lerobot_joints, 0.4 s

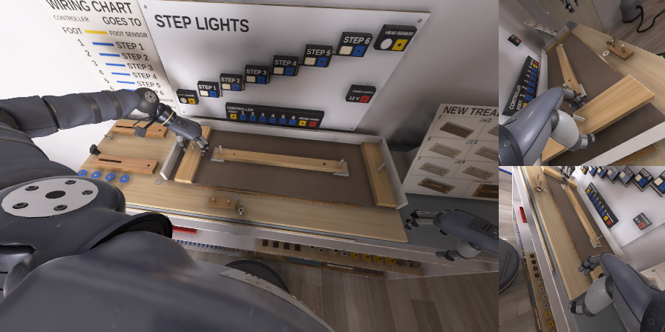R joints 8 90 -24 122 102 -45 -36, 396 -314 993, 0 0 -100, 53 85 0, 60, tips 15 9 124, 24 84 125, 6 84 125, -10 40 66, -21 39 60. L joints 54 85 -77 96 124 -55 -80, 415 406 932, 0 0 -100, -30 95 0, 53, tips 15 -11 124, 23 -78 125, 6 -78 126, -10 -43 56, -22 -42 50. Torso joints 770. Base. Head 26 56. Camera 114 31 1469, 50 25 -83, 44 -90 0
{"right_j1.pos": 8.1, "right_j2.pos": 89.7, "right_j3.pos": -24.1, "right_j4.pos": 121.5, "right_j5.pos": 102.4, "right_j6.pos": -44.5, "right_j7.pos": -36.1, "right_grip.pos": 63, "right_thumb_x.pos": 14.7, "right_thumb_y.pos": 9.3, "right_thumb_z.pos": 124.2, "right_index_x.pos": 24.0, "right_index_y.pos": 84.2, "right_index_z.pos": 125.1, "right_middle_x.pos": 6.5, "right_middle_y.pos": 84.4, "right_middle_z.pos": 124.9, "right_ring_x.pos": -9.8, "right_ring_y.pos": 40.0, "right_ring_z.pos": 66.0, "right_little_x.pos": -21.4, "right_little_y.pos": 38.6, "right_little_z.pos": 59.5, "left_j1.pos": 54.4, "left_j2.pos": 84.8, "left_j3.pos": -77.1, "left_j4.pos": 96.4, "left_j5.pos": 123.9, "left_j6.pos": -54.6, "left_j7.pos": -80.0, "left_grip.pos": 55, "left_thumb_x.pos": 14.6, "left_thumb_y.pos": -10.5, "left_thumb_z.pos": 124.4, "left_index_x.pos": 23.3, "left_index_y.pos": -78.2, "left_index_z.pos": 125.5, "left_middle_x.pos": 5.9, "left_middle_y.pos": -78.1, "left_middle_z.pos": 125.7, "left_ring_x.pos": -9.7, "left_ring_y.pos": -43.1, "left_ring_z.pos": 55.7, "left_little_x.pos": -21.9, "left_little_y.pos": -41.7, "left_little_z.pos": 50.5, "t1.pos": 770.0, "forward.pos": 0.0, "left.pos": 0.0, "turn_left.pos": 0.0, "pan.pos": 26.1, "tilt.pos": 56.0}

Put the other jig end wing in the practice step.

{"right_j1.pos": 8.1, "right_j2.pos": 89.8, "right_j3.pos": -24.1, "right_j4.pos": 121.5, "right_j5.pos": 102.5, "right_j6.pos": -44.4, "right_j7.pos": -36.2, "right_grip.pos": 62, "right_thumb_x.pos": 14.8, "right_thumb_y.pos": 9.2, "right_thumb_z.pos": 124.2, "right_index_x.pos": 24.0, "right_index_y.pos": 84.3, "right_index_z.pos": 125.1, "right_middle_x.pos": 6.5, "right_middle_y.pos": 84.6, "right_middle_z.pos": 124.9, "right_ring_x.pos": -9.9, "right_ring_y.pos": 40.0, "right_ring_z.pos": 65.9, "right_little_x.pos": -21.2, "right_little_y.pos": 39.1, "right_little_z.pos": 59.4, "left_j1.pos": 53.9, "left_j2.pos": 83.5, "left_j3.pos": -77.0, "left_j4.pos": 94.3, "left_j5.pos": 124.5, "left_j6.pos": -54.1, "left_j7.pos": -81.2, "left_grip.pos": 39, "left_thumb_x.pos": 14.9, "left_thumb_y.pos": -29.5, "left_thumb_z.pos": 122.0, "left_index_x.pos": 22.9, "left_index_y.pos": -69.0, "left_index_z.pos": 124.3, "left_middle_x.pos": 5.7, "left_middle_y.pos": -67.6, "left_middle_z.pos": 123.2, "left_ring_x.pos": -9.9, "left_ring_y.pos": -42.4, "left_ring_z.pos": 56.0, "left_little_x.pos": -21.6, "left_little_y.pos": -41.8, "left_little_z.pos": 50.5, "t1.pos": 770.0, "forward.pos": 0.0, "left.pos": 0.0, "turn_left.pos": 0.0, "pan.pos": 25.9, "tilt.pos": 56.0}
